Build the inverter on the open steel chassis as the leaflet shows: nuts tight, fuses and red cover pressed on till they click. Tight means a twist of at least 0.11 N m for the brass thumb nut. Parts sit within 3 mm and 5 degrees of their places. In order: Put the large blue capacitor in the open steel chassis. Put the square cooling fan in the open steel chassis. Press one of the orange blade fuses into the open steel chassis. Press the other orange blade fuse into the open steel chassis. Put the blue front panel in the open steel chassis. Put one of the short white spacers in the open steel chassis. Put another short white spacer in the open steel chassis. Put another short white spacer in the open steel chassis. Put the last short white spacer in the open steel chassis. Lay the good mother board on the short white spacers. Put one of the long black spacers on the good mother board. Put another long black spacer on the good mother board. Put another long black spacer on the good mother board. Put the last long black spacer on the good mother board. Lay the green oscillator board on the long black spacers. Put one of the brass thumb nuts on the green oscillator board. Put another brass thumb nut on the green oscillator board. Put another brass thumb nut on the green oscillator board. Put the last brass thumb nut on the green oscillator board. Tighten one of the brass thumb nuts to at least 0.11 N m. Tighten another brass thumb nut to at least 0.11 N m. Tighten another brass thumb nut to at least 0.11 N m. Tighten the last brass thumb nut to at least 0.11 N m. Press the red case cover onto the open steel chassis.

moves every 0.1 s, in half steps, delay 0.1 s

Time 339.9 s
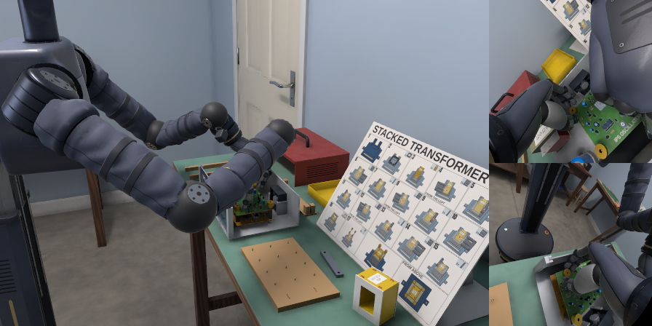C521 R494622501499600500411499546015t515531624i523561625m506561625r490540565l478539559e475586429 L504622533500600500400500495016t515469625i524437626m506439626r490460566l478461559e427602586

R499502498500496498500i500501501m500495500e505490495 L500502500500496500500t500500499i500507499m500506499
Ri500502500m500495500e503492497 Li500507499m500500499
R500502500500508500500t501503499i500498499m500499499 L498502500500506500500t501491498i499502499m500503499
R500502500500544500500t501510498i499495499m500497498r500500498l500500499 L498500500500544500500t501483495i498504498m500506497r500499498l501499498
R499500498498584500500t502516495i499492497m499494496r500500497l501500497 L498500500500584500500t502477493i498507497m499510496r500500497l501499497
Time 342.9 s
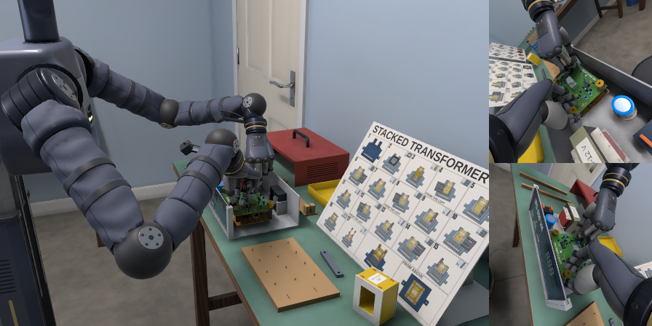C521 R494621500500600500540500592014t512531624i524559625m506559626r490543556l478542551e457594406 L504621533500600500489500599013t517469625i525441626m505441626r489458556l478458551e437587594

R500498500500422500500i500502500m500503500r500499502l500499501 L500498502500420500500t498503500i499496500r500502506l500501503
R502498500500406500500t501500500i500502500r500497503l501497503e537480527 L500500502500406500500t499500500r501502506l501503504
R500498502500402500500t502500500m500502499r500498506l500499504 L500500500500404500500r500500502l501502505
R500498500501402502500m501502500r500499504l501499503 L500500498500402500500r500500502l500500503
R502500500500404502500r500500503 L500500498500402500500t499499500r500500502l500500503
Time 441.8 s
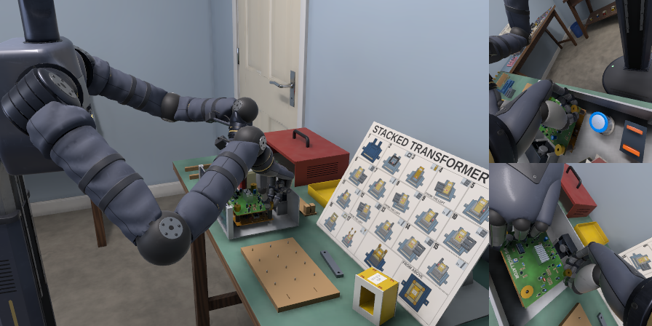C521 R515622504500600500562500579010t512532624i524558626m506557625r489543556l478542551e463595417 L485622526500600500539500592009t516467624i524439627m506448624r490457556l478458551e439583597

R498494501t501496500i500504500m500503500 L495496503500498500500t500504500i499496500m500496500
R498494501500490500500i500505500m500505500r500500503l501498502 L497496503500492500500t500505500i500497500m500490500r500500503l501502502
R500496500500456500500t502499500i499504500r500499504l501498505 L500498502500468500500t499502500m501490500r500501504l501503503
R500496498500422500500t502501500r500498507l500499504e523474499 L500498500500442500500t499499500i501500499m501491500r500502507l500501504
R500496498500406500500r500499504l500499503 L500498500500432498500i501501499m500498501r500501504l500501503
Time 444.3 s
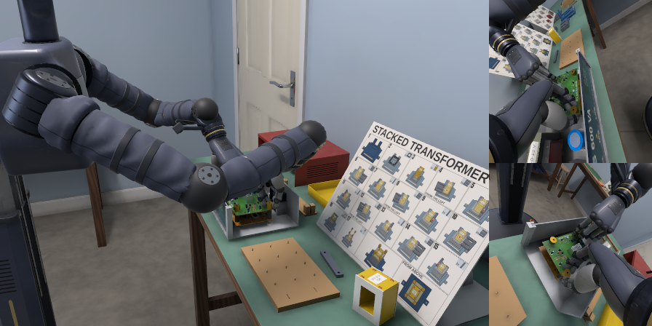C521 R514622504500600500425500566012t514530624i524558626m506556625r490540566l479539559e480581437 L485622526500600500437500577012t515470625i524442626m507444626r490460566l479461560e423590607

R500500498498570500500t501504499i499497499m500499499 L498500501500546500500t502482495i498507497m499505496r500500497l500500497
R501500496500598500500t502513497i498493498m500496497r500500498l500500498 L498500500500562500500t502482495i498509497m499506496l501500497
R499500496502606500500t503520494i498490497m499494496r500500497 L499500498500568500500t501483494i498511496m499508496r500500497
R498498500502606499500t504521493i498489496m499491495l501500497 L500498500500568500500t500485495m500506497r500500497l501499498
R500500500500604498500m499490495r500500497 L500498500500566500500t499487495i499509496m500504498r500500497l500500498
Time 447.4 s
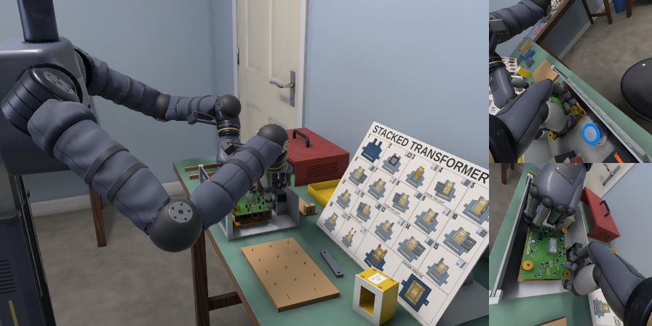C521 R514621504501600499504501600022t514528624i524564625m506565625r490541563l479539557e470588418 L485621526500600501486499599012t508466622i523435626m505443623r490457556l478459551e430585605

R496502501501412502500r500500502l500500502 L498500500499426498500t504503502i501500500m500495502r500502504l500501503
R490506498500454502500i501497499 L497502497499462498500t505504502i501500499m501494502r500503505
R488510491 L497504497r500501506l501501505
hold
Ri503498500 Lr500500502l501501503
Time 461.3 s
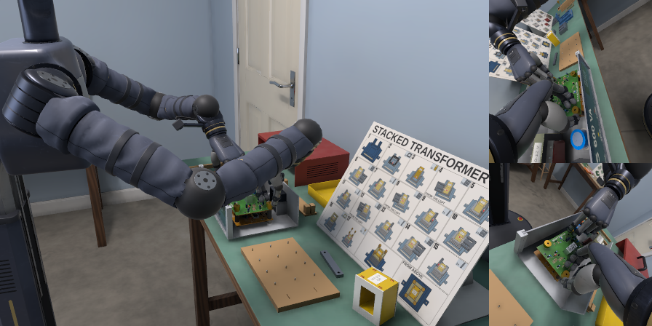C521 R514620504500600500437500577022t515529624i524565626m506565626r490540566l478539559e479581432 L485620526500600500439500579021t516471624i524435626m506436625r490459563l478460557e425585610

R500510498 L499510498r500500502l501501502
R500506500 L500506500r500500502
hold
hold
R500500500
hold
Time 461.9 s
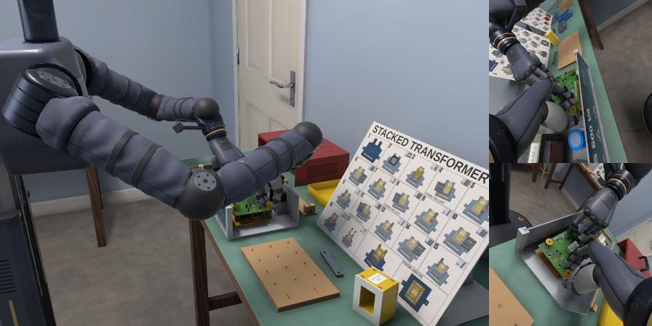C521 R514622504500600500436500577022t515529624i524565626m506565626r490540566l478539559e478582432 L484622526500600500439499579021t516471624i524435626m506435625r490460566l479461560e425586610

Rt500505500i500494500m500494500 Lt499496500i500506499m500504500
R500502500500498500500 L500502500500498500500
R500502500500496500500t500505500i499494500m500494500 L500502500500496500500i500505500m500504500
R500500502500496500500t500499500i499494500m500494500 L498502500500496500500t500502500i500504500m500505500
R500500502500496500500i500494499m500494499 L498500500500496500500i499504500
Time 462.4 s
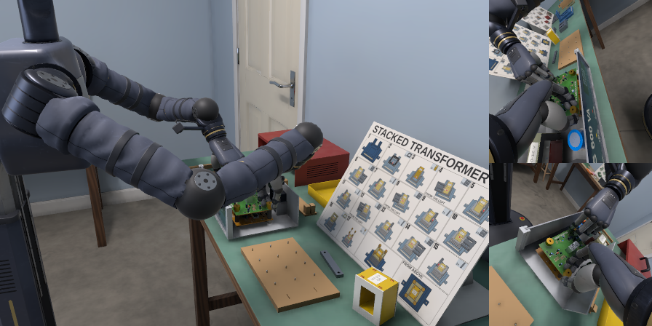C521 R514622504500600500435500576013t515531625i524559626m506559626r490540566l478539559e478582432 L484622526500600500438499578014t515469624i524441625m506440625r490460566l479461560e425586609

R500500500500500500500t500504499i500498499m500498499 L500500500500500500500m500505500
R500500498500516500500t501515496i499496498m500497497r500500499l501500499 L500500500500514500500t501494499m500502499
R500502498498552500500t502523493i498493497m500493496r500500497l501500497 L500502502500552500500t501486497i499506498m500505497r500500497l500500498
R500500500498584500500t502524491i498490496m499490495 L500502502500584500500t502479493i498510496m499508495
R498500500500598498500t503522492i498489496r500500497l500500497 L500500502500598500500i498511495r500500497l501500497
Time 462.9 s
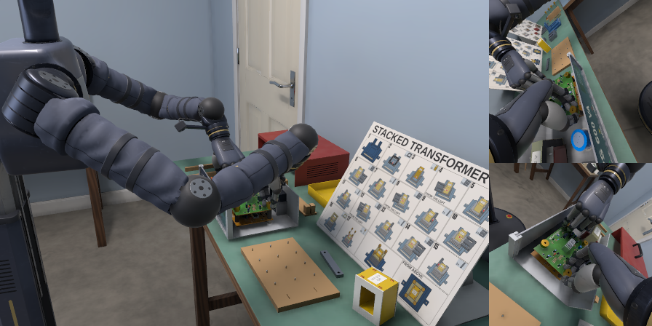C521 R514622504500600499457501590008t514534624i524557625m506557625r490540564l479540557e477583429 L485622526500600501459499591010t516467624i524442626m506443625r490460564l479461559e426584610

R500498500502592499500m499490495r500500497 L498500500498594500500t501481494i497513495m500508497r500500497
R500498502502554500500t508521493m500489495l500500498 L500498500498556500500t499483494i497513495l501499497
R501498502502518500500t511520493i497492497m500488494r500500497l501501498 Lr500500497
Lt495482494r500500497l500500498
Rt513521493r500501497l500501498 Ll500500498
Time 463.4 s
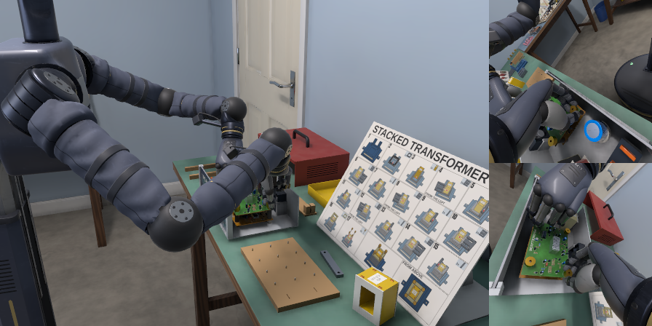C521 R514622504500600500508500600006t509535624i524555625m506557625r491540559l479540554e469588417 L485622526501600500511500599007t519466624i523442626m506446624r490460560l479460555e434580604

R502498500500504500500 L498498500500504500500i498514495r500499497l500500498
R500498500500516500500t514521492r499501498l500500498 L498498500500518500500
R498500501500528500500i497488495m500493497r499501499l500501498 L498498501500530500500t494483493m500505497l500499498
R496498501500532500500e493502488 L498498501500534500500
R494498501500530502500 L496498501500530500500t493483493m500504498r499499499
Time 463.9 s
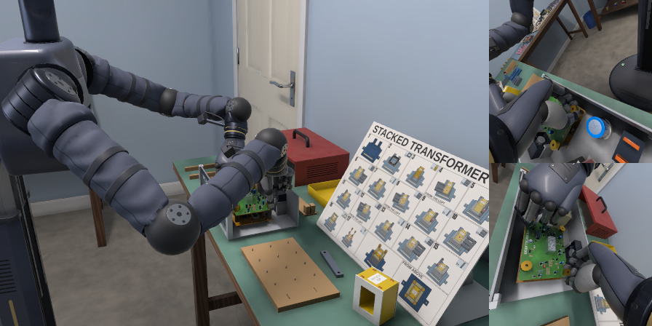C521 R515622504501600501523499597005t511535624i524557626m506553624r490541557l478541551e468589415 L485622526500600500526500597006t519465624i525441626m506446624r490459557l479460552e436580602

R493498502500518502500t513520492i496486494m500495498r500502499 L496498501500518500500
hold
Lt491483493m500502499r500499499l500499500
Rt515521492
R495498503498502500500t511515495i499491496m500496498 L496498501502502500500t493488496i498511496m500501499r500499500
R496498501498506500500t503504499i500497499m500499499 L496496501502506500500t498496499i499503499m500501500r500501500l500501500
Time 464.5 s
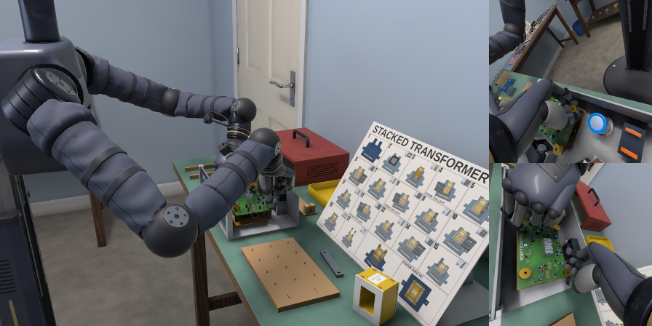C521 R515622504500600501533499594005t510535623i523558626m506553624r490543556l478542551e467589414 L485622526500600500536500593006t520465624i525441626m506447624r490457556l478458551e439579600

R494496501500506502500t500499500i500501500m500501500 L496494501500508500500t500501500i500499500m500499500
R494494501500504502500t500498500i499502500m500502500 Lt500502500i500498500m500497500
R496494501t501497500i499504500m500503500 L496494501t499503500i500497500m500496500
R496492501498498500500t502496500i499504500m500505500r500500501 L496494501500498500500t499504500i500496499m501494500r500500501l501500501
R496490501498496500500t504495500i500505500m500509500r500499502l500499501 L496492501500496500500t497505500i499496499m501490500r500502503l501502502
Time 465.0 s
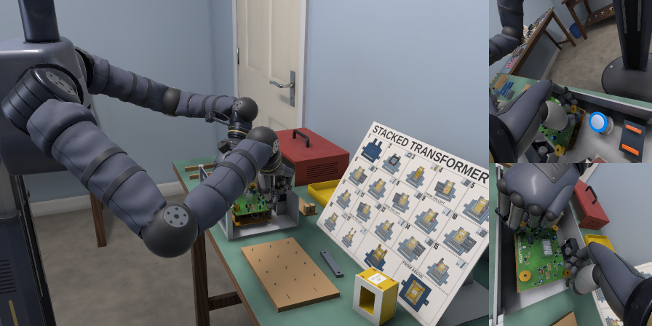C521 R515621504500600500537500593013t509532624i523561626m506557624r490543556l478542551e467589414 L485622526500600500540500592013t520469624i525438626m505444624r490459556l478459551e440579599

R498490501500494500500t505496501m500509501r500498506l501498505 L498488501500494498500t497502500m501490500r500501505l501501505
R500490500t504499501m500504501r500499504l500499504 L498486500t497500500m501493501l500501504
R500494500500498500500r500499506l500499506 L500490500500496500500t498499500m500499501r500498505
Ri500499500r500499505l500499504 Lr500499504l500500502
R500500500r500498503 L500500500t499500500
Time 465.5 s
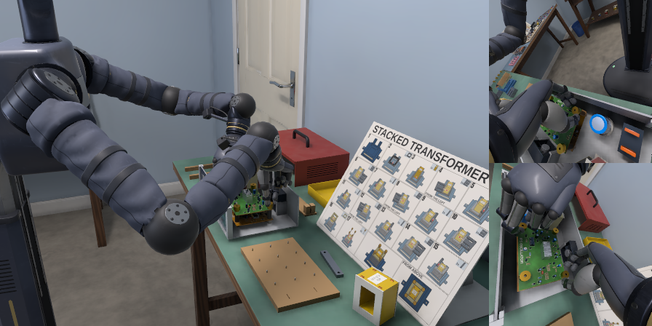C521 R514619504500600500534500594022t515528625i523565626m506565625r490541563l478540557e468588414 L484619526500600500537500593022t516471624i524434625m506434625r490459563l478461556e439578600

Rr500500502l501500502 Li500501500m500501500r500500502l501500502
Rr500500501 L498498500r500501501
L498484500r500501501l500500502
L500470500r500501501
L500464500l500500501
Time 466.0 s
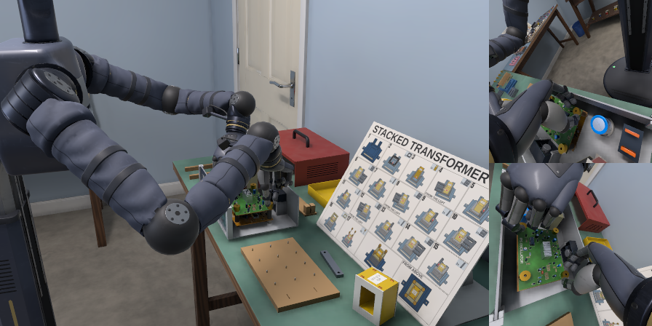C521 R514619504500600500534500594021t515528625i523564626m506565625r490540566l479539559e468588414 L484617526500600500536500593021t515471624i524435625m506435625r490460565l478461559e439578600

L500470500
L500482500
hold
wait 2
Lt499502501i500497501m500499500
Lt499511503i500487503m500492502r500500504l501501502
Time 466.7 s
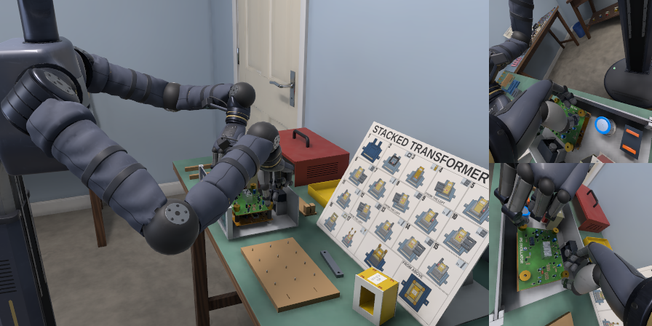C521 R514619504500600500534500594021t515528625i523564626m506565625r490540566l479539560e468588414 L484612526500600500536500593021t515471624i524435625m506435625r490460566l478461559e440575601

Lt499525502i499472502m499478503r499497528l501502516
L500500500t500534499i497469499m498467501r496470552l499488540
Lt501529496i497474496r496442548l493454545
Lm499480497r498444524l492435523
Lr501464504l495453503
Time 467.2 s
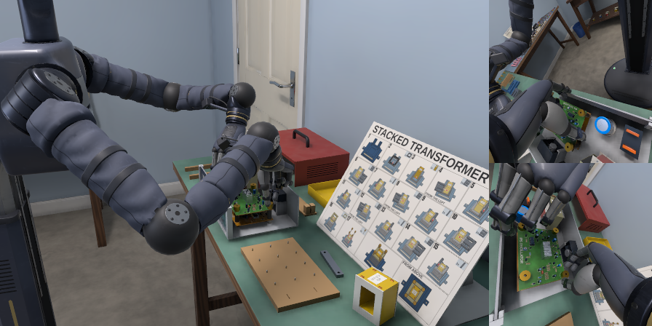C521 R514619504500600500534500594021t515528625i523564626m506565625r490540566l479539560e468588414 L484612526500600500536500593094t515508624i521397625m505401627r486419623l475433609e440575601

Lr501483498l500479494
Ll501494497
Ll500495497
hold
R500490500 L501490502t500487502i500507501m500508500r500507500l500503502
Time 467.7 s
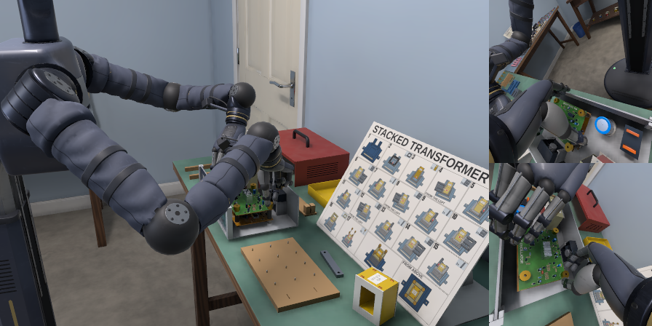C521 R514619504500600500534500594021t515528625i523564626m506565625r490540566l479539560e468588414 L484612526500600500536500593096t515512623i521394624m504393625r487393622l472397603e440575601

R499470498 L503472505500498500500t500482502i500512501m500512500r500512500l500508505e504480507
R498456481498508500500 L511466515500488500500t500484501i500513500m500512500r500512500
R499454452495524495500 L525476535498472500500t500489500i500511500m500512500r500512500l500508504
R497462425490538491500 L537488552498460500500t500488500i500512500m499512500r500512500l500507503
R496472406488546491500 L545494562498450500500t500487500i500513500m499512500r500512500l500509502
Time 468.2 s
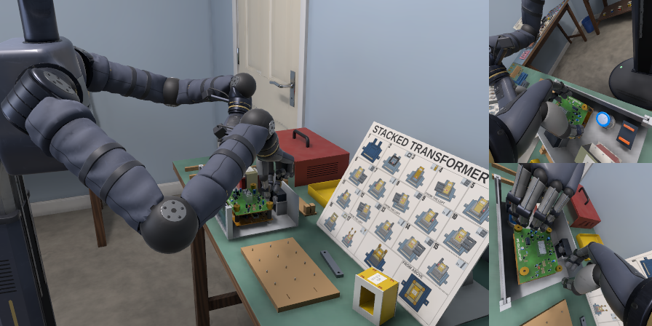C521 R514610497503600497545501589021t515529625i523564626m506565625r490540566l479539560e468585410 L489606532500600499522501597066t515492625i521412625m504410625r487410622l472406607e440572604

R496480396488552489500 L548494567496446499500t500488500i500512500m500512500r500512500l500512501
R497484392486554488500 L549496569496444499500t500491500i500512500m500512500r500512500l500512500
R497484392486554488500 L549496569496444499500t500497500i500505500m500511500r500511500l500511500
R499484393486552488500 L551496570496444499500t500498500i500505500m500505500r500505500l500505500
R498486399486550490500 L551496570499444498500t500499499i500502500m501500500r500503500l500506500
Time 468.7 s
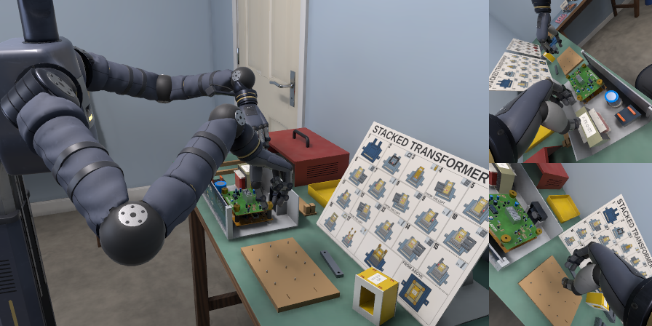C521 R513605467509598483582503557021t515529625i523564626m506565625r490540566l479539560e458578392 L502604550502600496471504595034t515478625i521428625m504429625r487429622l472424609e431571614

R499488411488546491500 L550494567499444498500t501486497i500509499m500502499e480484524
R500490430491536494500 L550494567497446497500t500497500i500502500m500501500e483484521
R500492451493524496500 L549494569497446497500t501489497i500506498m500505499e487492513
R499496471494514499500 L549496569499444498500t499506501i500497500m500501500
L550498567500444498500
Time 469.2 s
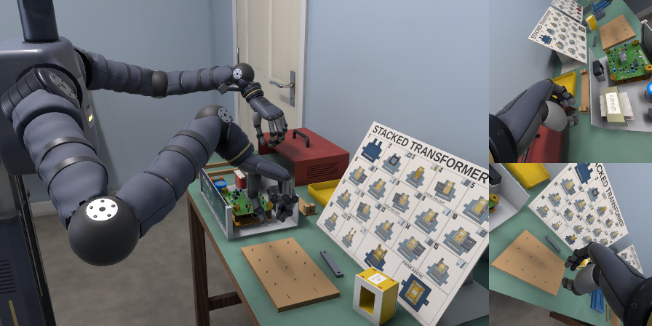C521 R513601447507596472597500526021t515529625i523564626m506565625r490540566l479539560e451572383 L516603569505600495426507567019t516468623i521435624m504432625r487430622l472429609e426568619

L550496567501444496500t499507502i500496501m500499501
R500500500500500500500 L550496567501444496500
R500500500 L550494567501444496500
L550494567501444494500
L552496568501444494500
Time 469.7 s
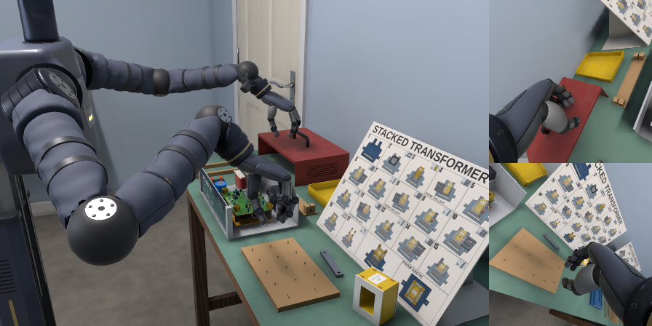C521 R513601446507596471597500525021t515529625i523564626m506565625r490540566l479539560e451572383 L531602588510600499402510519029t515475625i521431625m504431625r487430622l472429609e427567619

L552496566501444496500
L547496561500448498500
L541496553501454496500
L531502542501464496500
L521514526500478498500
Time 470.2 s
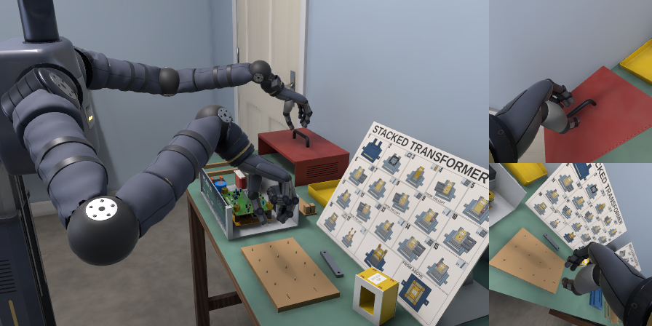C521 R513601446507596471597500525021t515529625i523564626m506565625r490540566l479539560e451572383 L544601605513599503405513472029t515475625i521431625m504431625r487430622l472429609e435565613

L510518511502490500500e511498490
L503512503502496500500
hold
hold
hold
hold
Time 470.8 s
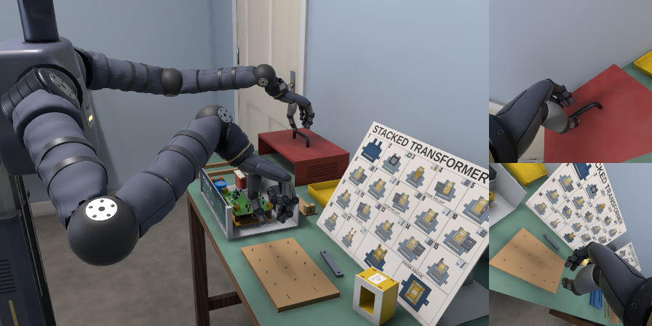C521 R513601447507596471597500525021t515529625i523564626m506565625r490540566l479539560e451572383 L546603608513599505407514465029t515475625i521431625m504431625r487430622l472429609e437565610

L500512500
L500526500
L500534500
L500534500
L500532500
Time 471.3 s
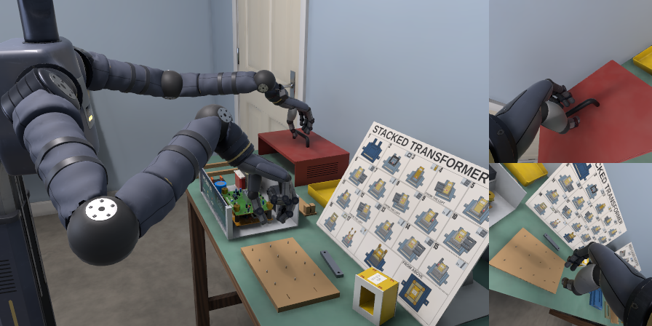C521 R513601447507596471597500525021t515529625i523564626m506565625r490540566l479539560e451572383 L546609608513599505407514465029t515475625i521431625m504431625r487430622l472429609e437567609

L500524500
L500512500
hold
hold
Lt500494500i500504500m500505500r500505500l500505500
hold
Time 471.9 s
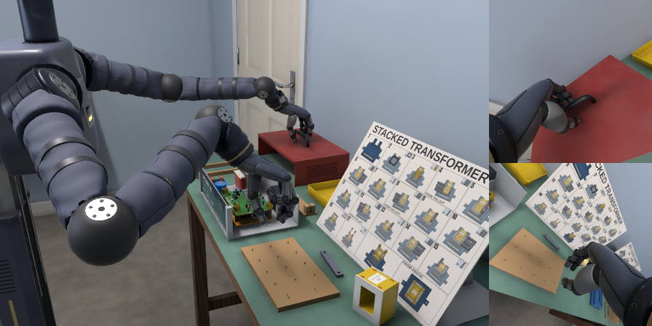C521 R513601446507596471597500525021t515529625i523564626m506565625r490540566l479539560e451572383 L546613608513599505407514465029t515475625i521431625m504431625r487430622l472429609e437569608

Lt500494500i500504500m500506500r500505500l500505500
Lt500495500i500504500m500506500r500505500l500506500
Lt500495500i500504500m500506500r500505500l500506500
Lt500495500i500504500m500506500r500505500l501506500
Lt500495500i500504500m500506500r500506500l501506500
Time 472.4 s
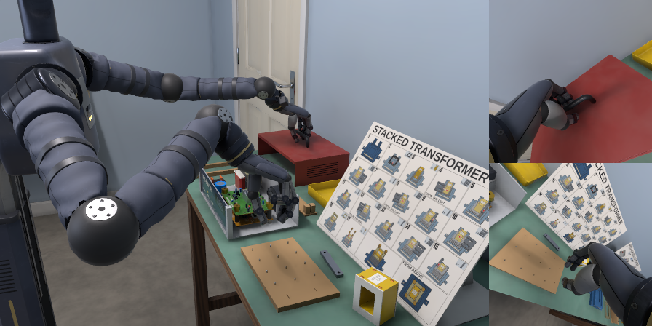C521 R513601447507596471597500525021t515529625i523564626m506565625r490540566l479539560e451572383 L546613608513599505407514465013t515467625i521438625m504440626r487438622l472438609e437569608

Lt500495500i500504500m500506500r500506500l500502500
Lt500495500i500505500m500506500r500506500l500500499
L498500500t500495499i500505500r500505500
Lt500496500i500505500
Li500505500
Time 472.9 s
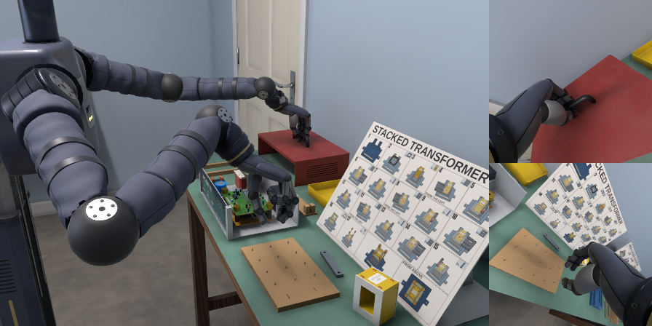C521 R513601447507596471597500525021t515529625i523564626m506565625r490540566l479539560e451572383 L546614608513599505407514465000t515459625i521445625m504449626r487447622l472440609e437569608

Lt501486495i500506497m500504498
Lt504469484i499516492m501510495r500505500
Lt507456470i498524486m501514492l501502500
L500488500m501513492r502508496l501503499
L500472500t507459471r502509495l501504499
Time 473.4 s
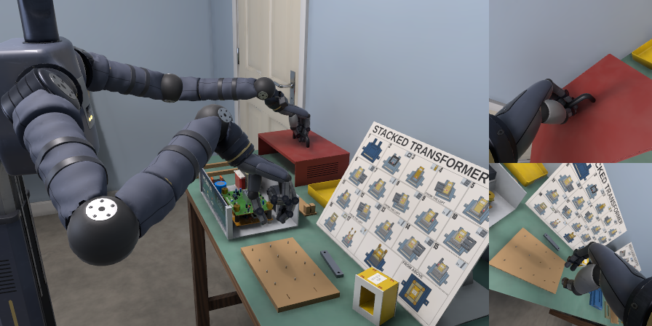C521 R513601447507596471597500525021t515529625i523564626m506565625r490540566l479539560e451572383 L546614608512599505407513465000t516454623i523448625m505453624r487450623l472439609e437570609

L500450500r502507496
L499428498i498527485r500502499l500501500
L498406493m501508495
L494394490e505454512
L482406471l501501500e499460514
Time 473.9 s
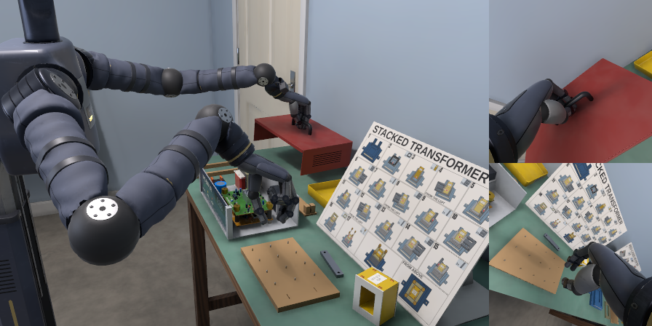C521 R513601447507596471597500525021t515529625i523564626m506565625r490540566l479539560e451572383 L546600608513599505407514465000t515451622i521445625m504455623r488454620l472442608e437564610

L464432444i498528485e490480516
L451462422498500500500e486498515
L445482413l500501500e485510511
L443494410498502501500e491514504
L444496408e496508501
